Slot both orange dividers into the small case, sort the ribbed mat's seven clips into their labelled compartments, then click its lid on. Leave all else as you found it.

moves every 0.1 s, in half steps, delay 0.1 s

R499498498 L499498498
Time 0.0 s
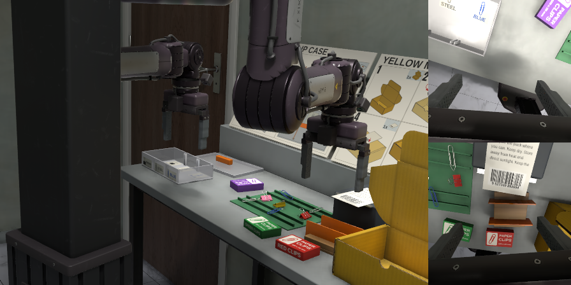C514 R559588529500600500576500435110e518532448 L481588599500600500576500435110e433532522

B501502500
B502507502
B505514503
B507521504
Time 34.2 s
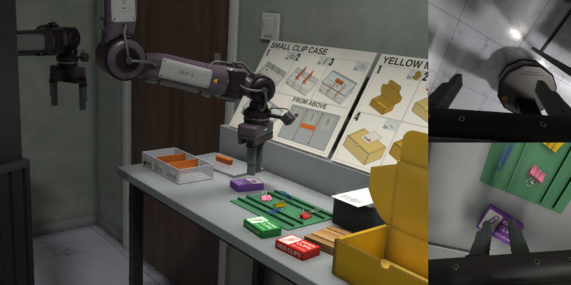C514 R528607603499600500446500416024e448532568 L382588704500600500587500450110e349532620

R554506457499536498500e539496509
R554506457500536500500e542496512
R552504457500536500500
R544502464499530498500
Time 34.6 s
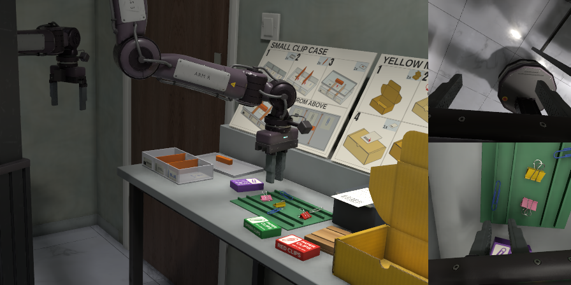C514 R541609593499600500425499434024e457531570 L382588704500600500587500450110e349532620

R532502475499522498500
R515500486500512500500
hold
R497498499
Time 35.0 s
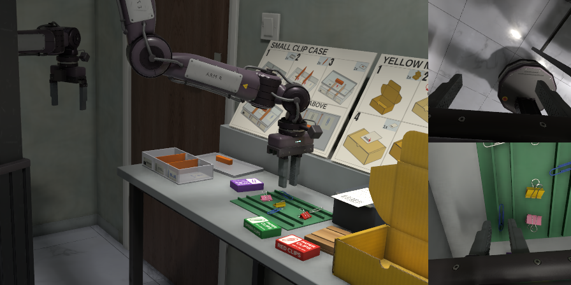C514 R545609590499600500418499443024e461530571 L382588704500600500587500450110e349532620

hold
hold
hold
R493510508
R488520515
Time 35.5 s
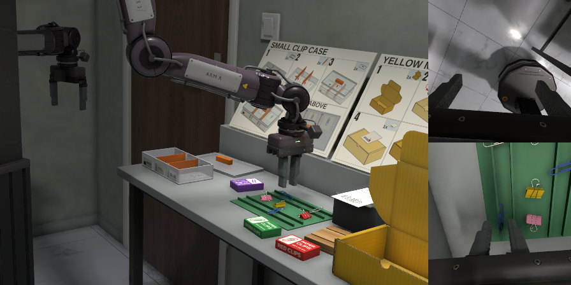C514 R545609590499600500418499442024e461530571 L382588704500600500587500450110e349532620

R488524513
R494522505
R496512500
hold
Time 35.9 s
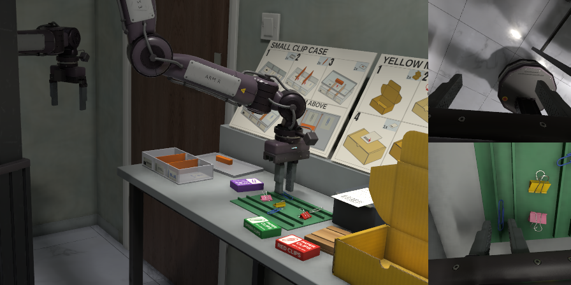C514 R544615592499600499418499442024e461530572 L382588704500600500587500450110e349532620

hold
R497498499502500499497
R497498499502500499496
hold
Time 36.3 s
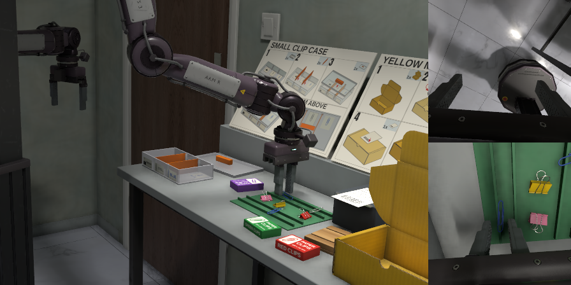C514 R543615592500600500418500442024e461530573 L382588704500600500587500450110e349532620

R499498498500500500497
hold
R499498498500500500497
hold
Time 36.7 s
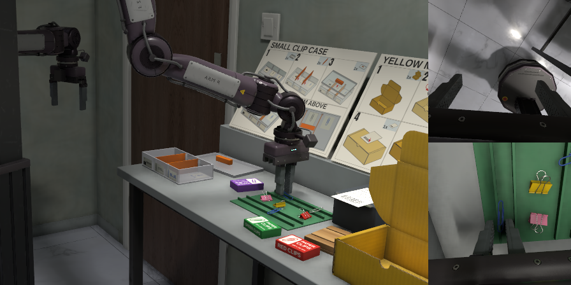C514 R544615592500600500418500442017e461530573 L382588704500600500587500450110e349532620

R497498499499500498497
hold
R497498499500500500497
hold
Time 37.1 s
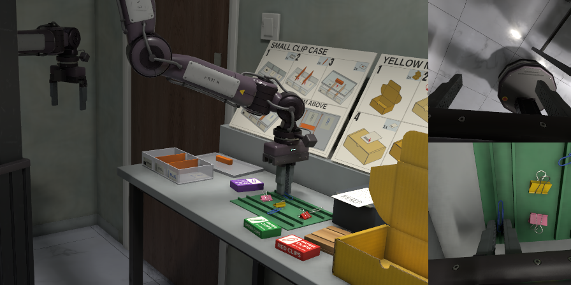C514 R543615592500600500418500442011e460530572 L382588704500600500587500450110e349532620

R500498500500500500497
hold
hold
hold
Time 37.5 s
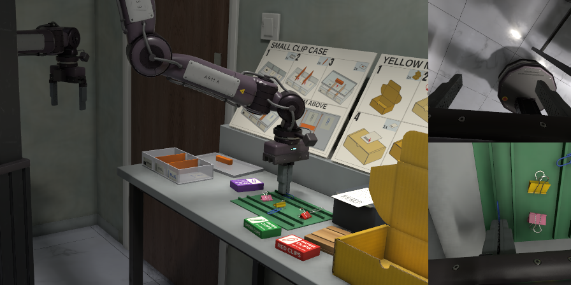C514 R544615592500600500418500442001e461530572 L382588704500600500587500450110e349532620

hold
hold
R497472499
R496442502
R488424506
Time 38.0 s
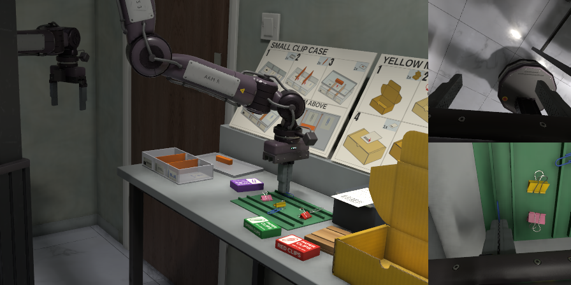C514 R543613592500600500418500442001e460530572 L382588704500600500587500450110e349532620

R473424514
R445448533
R420476550
R408492558
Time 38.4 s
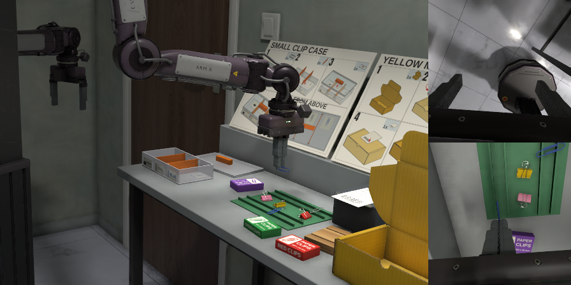C514 R537598596500600500418500442001e453531568 L382588704500600500587500450110e349532620

R407498559
R405500560
R405500560
R405502560
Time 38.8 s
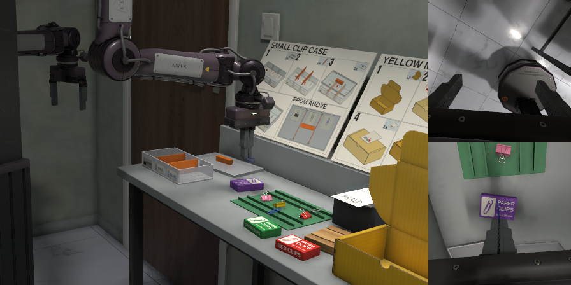C514 R517597610501600500418500442001e442532562 L382588704500600500587500450110e349532620

R407504559
R408508558
R415514553
R437518539
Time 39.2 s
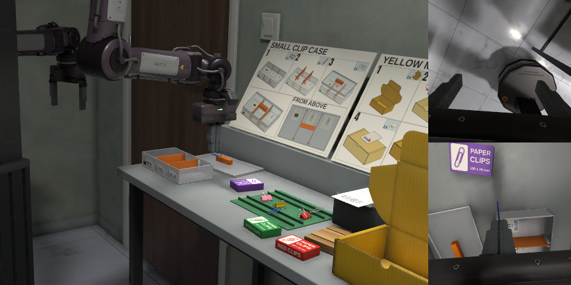C514 R496598623500600500418500442001e439531558 L382588704500600500587500450110e349532620

R462520522
R483514511
hold
hold
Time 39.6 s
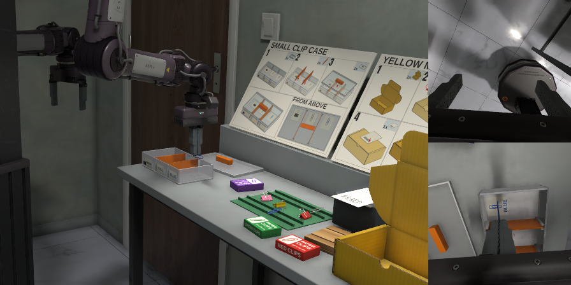C514 R487602630500600499418500442001e437531560 L382588704500600500587500450110e349532620

hold
R498514496
R499532498500502500500
R500542500e489498519
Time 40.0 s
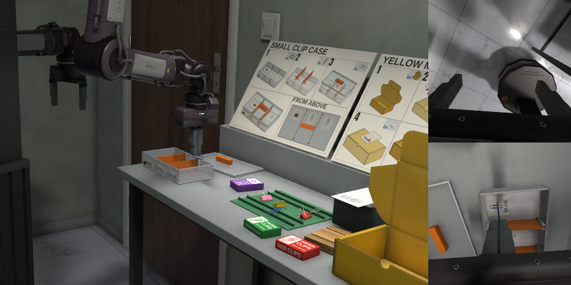C514 R487604629500600500418500442001e436531560 L382588704500600500587500450110e349532620

R499544498
R498536496
R499520498502500499516
R499508498
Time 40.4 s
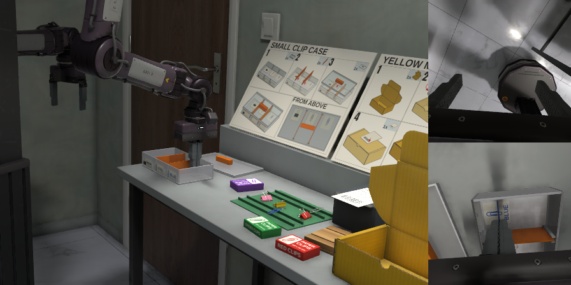C514 R486613630500600499418499443001e434531564 L382588704500600500587500450110e349532620

hold
hold
hold
hold
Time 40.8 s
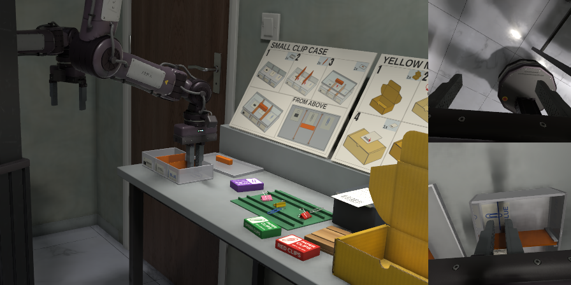C514 R486614630500600500418500443017e433531565 L382588704500600500587500450110e349532620

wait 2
R499470498
R501442497500498500511
R504432491500494500500
R511438481498490501500
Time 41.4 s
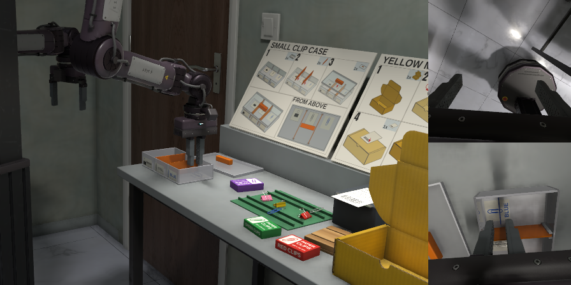C514 R487608630500600500418500443017e434531562 L382588704500600500587500450110e349532620

R525462465498480501500
R536490448500468500500
R540504441501464502500
R539508440501462502500
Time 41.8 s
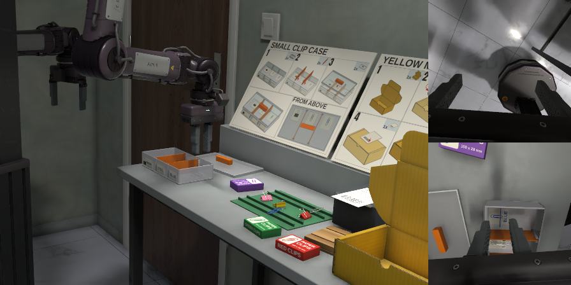C514 R492599622501600500428500430028e436531555 L382588704500600500587500450110e349532620

R539508440500462500500
R540508441499464498500
R540508441499464498500
R539508440500462500500
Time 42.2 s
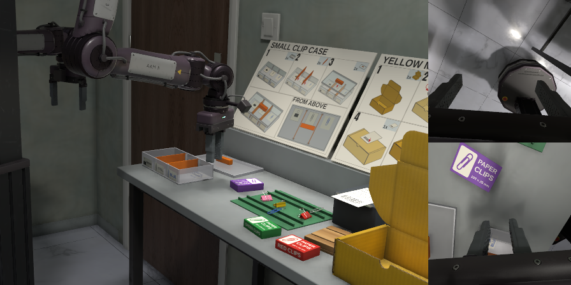C514 R502601608500600500454500411028e431530554 L382588704500600500587500450110e349532620

R539508440500462500500
R540508441500464500500
R541508443500464500500
R540508441500464500500
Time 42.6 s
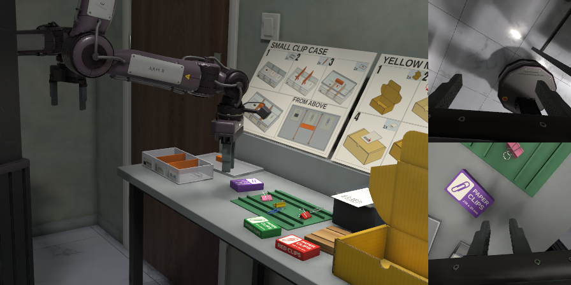C514 R510603596500600500478500402028e431530556 L382588704500600500587500450110e349532620

R540508441500464500500
R540508441500462500500
R540508441500462500500
R539508440500464500500
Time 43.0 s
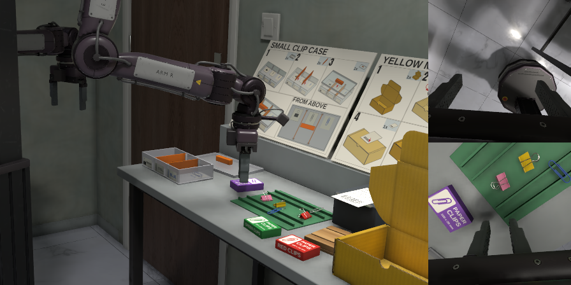C514 R519605584500600500508500400028e434531558 L382588704500600500587500450110e349532620

R540506441499464498500
R540506441499464498500
R540508441500464500500
R538508442500464500500
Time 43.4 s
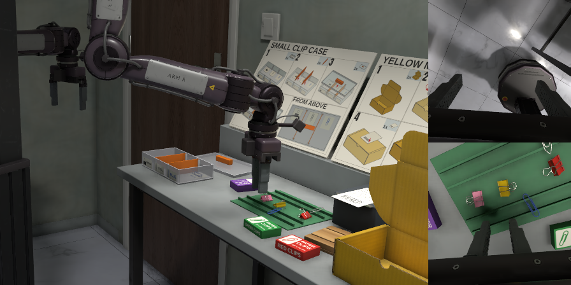C514 R528607571500600500535500406028e442531557 L382588704500600500587500450110e349532620

R531506451500470500500
R522502464500478500500
R511500481500488500500
hold
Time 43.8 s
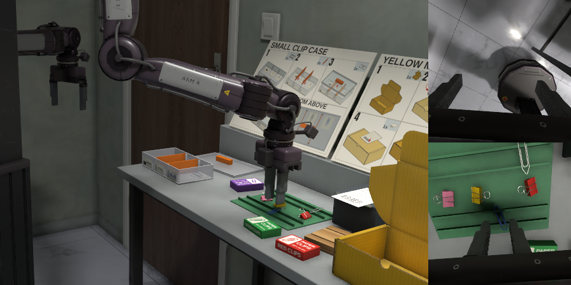C514 R535609560499600500557500418028e451531554 L382588704500600500587500450110e349532620

hold
hold
hold
hold
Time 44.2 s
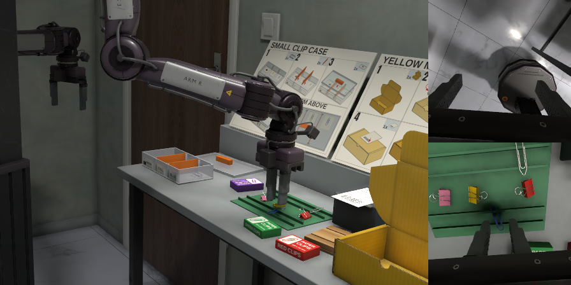C514 R535609559499600500557500418028e451531554 L382588704500600500587500450110e349532620

hold
R497498499
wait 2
R495512503
R494528505
R495530503
R497524499
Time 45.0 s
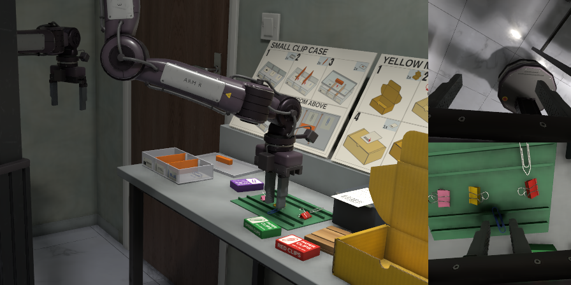C514 R535613560499600500557500418028e451531553 L382588704500600500587500450110e349532620

R497512499
R497502499
hold
R497498499501500497472
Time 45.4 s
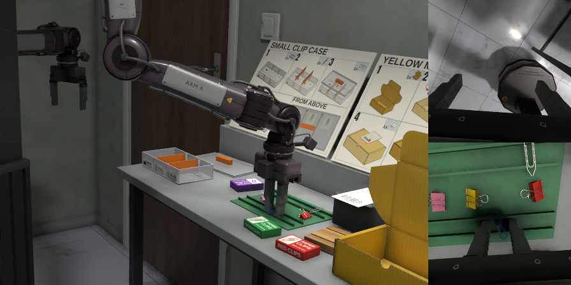C514 R535616560499600500557500418028e452531552 L382588704500600500587500450110e349532620

hold
R497498499500500500500
hold
hold
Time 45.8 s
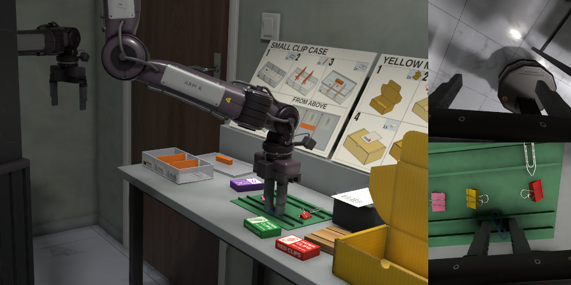C514 R535616560500600500557500418028e451531552 L382588704500600500587500450110e349532620

hold
hold
hold
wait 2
R499470498
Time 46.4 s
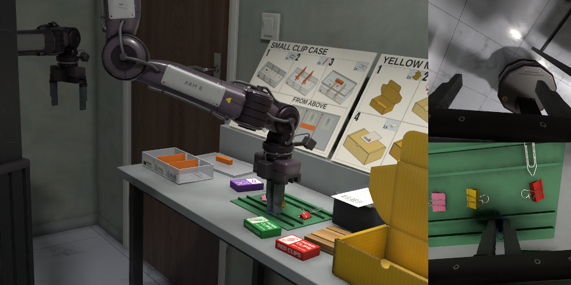C514 R535616560500600500557500418010e451531552 L382588704500600500587500450110e349532620

R496446502
R483444515
R468454530
R448474551
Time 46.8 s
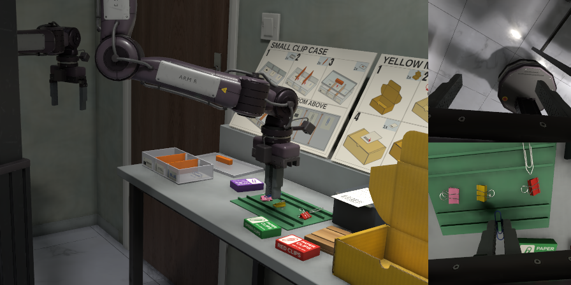C514 R533606563500600500557500418010e448531555 L382588704500600500587500450110e349532620

R432492569
R424500575
R422500576
R424500575
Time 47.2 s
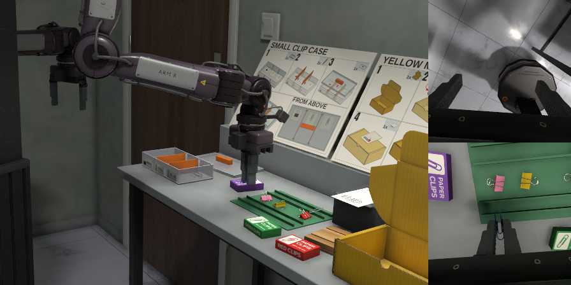C514 R518604578500600499557499418010e436531555 L382588704500600500587500450110e349532620

R425502577
R426502576
R426500576
R426500576
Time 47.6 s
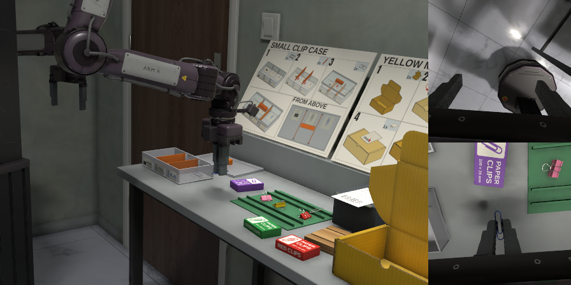C514 R501604595500600499557499418010e428528548 L382588704500600500587500450110e349532620

R426500576
R427500573
R429500568
R446500552
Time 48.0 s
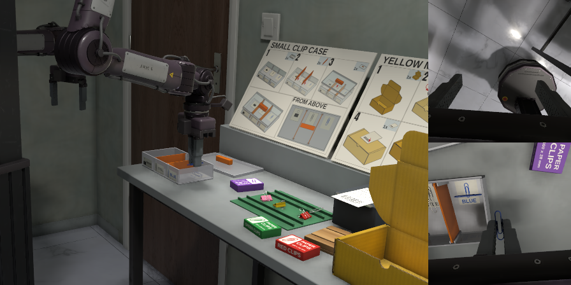C514 R485605612500600499557499418010e432527542 L382588704500600500587500450110e349532620

R465500533
R483500515
hold
hold
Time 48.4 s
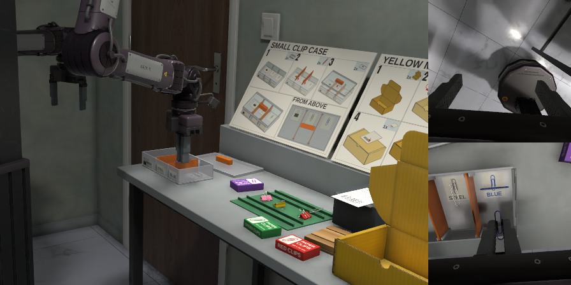C514 R479605619500600500557500418010e435528542 L382588704500600500587500450110e349532620

hold
hold
R502498499
hold
hold
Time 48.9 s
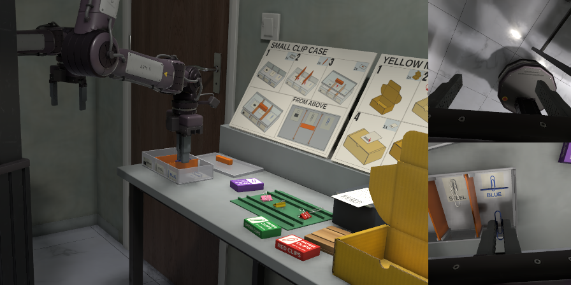C514 R479605619500600500557500418010e435528542 L382588704500600500587500450110e349532620

hold
R498514501
R497530504
R498540501e518504509
R499544498
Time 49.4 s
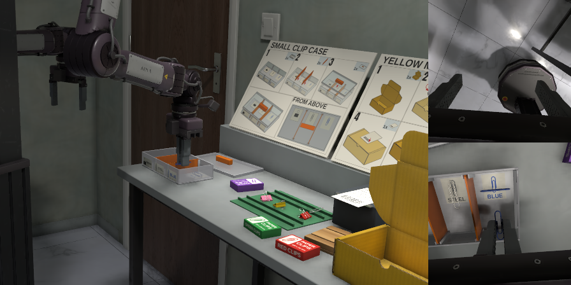C514 R479608619500600500557500418010e436528544 L382588704500600500587500450110e349532620

R499534498
R497520499500500500510
R499508498500500500506
hold
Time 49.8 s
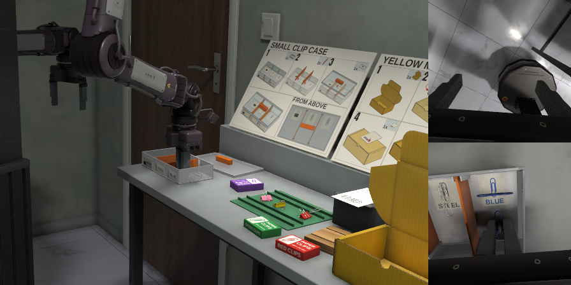C514 R479616619500600499557499418010e439529545 L382588704500600500587500450110e349532620

hold
hold
R499500498
hold
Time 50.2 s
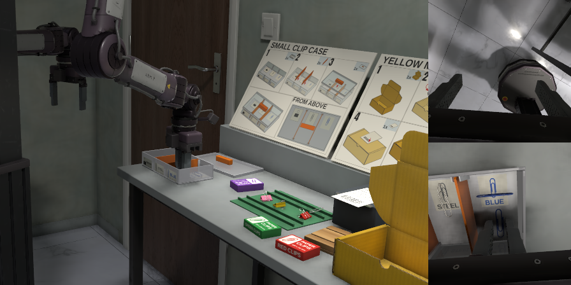C514 R479616619500600500557500418016e439529545 L382588704500600500587500450110e349532620

hold
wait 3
R499472498
R499442498500500500509
R504426494
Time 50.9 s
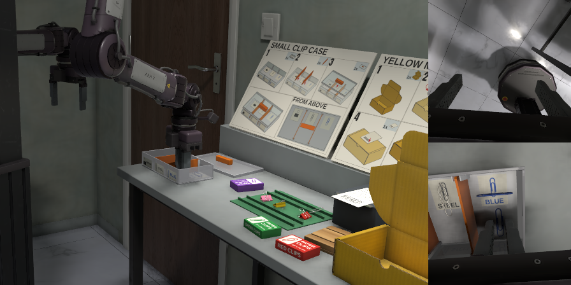C514 R479614619500600500557500418016e438529544 L382588704500600500587500450110e349532620

R514426488
R537450472
R561480457
R578500447
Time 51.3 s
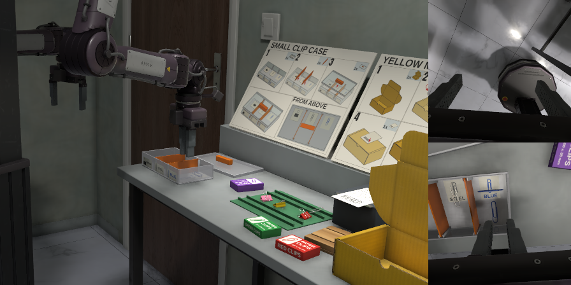C514 R483599616500600500557500418025e433528543 L382588704500600500587500450110e349532620

R584510441
R586512440
R588512439
R587512437
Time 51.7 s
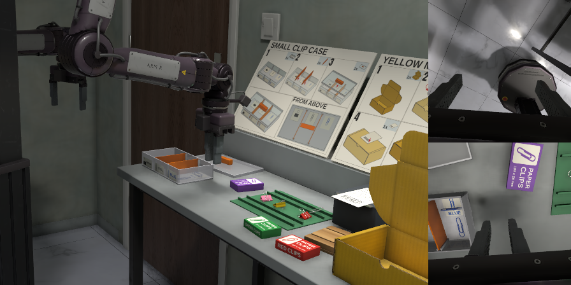C514 R501601604500600500557500418025e432529550 L382588704500600500587500450110e349532620

R585510438
R588510439
R588510439
R586510440
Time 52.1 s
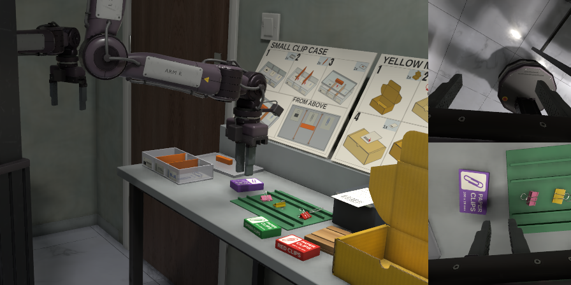C514 R521604591499600500557500418025e440531557 L382588704500600500587500450110e349532620

R586510440
R585510438
R585510438
R583510442
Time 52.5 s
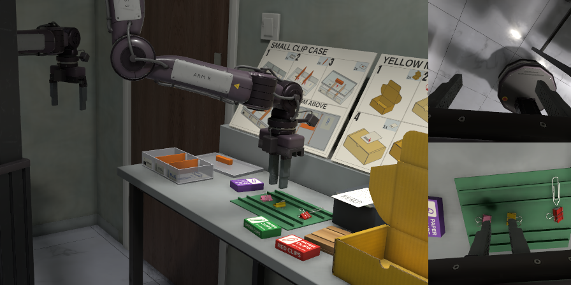C514 R540607577499600500557500418025e456531559 L382588704500600500587500450110e349532620

R577508445
R560504458
R537502472
R515500486
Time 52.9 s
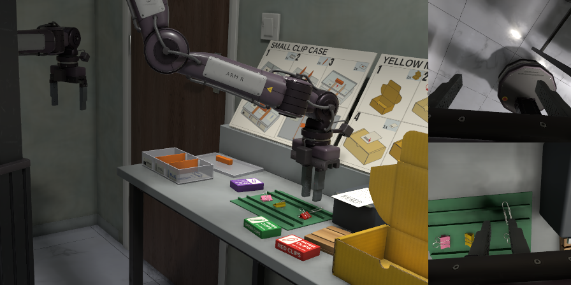C514 R558609566499600500557500418025e473526556 L382588704500600500587500450110e349532620

R503496496
hold
R497498499
R497502499
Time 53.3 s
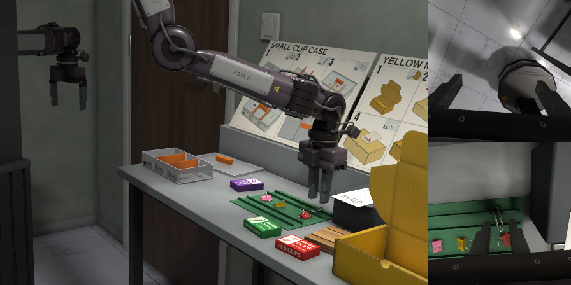C514 R560609564500600500557500418025e476525556 L382588704500600500587500450110e349532620

R496514500
R494526501
R496526500
R497520499
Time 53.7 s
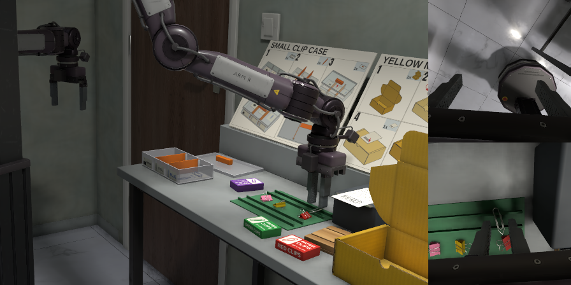C514 R559614564500600500557500418025e477524556 L382588704500600500587500450110e349532620

R497512499
hold
hold
R496496500500500500475
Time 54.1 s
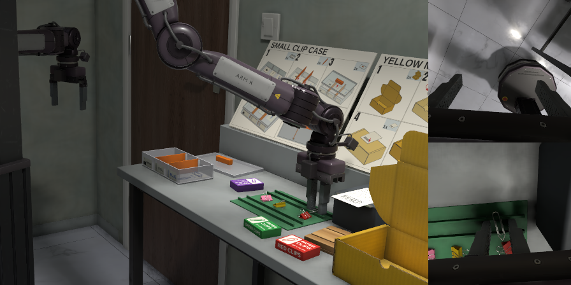C514 R560616564500600500557500418025e478524556 L382588704500600500587500450110e349532620

hold
R497498499
hold
hold
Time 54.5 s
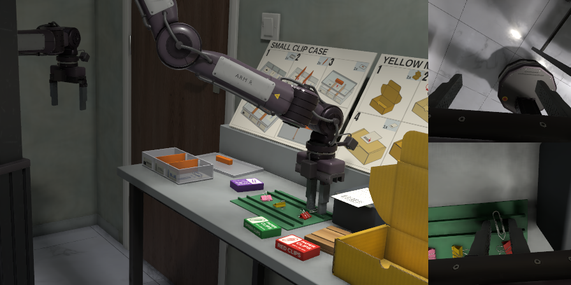C514 R559616564500600500557500418023e478524556 L382588704500600500587500450110e349532620

hold
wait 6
R495496498
hold
R496498500
